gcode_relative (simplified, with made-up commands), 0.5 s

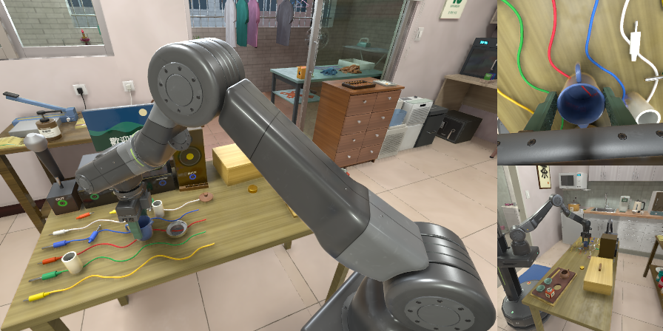R 647 268 44, 1 0 -100, 84 -54 1, 60. Base. Camera 71 342 574, 65 -54 -54, -63 -77 1

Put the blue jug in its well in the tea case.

G91 G1 X-3.8 Y-14.1 Z23.4 A0.2 B0.4 C3.9 S51.0
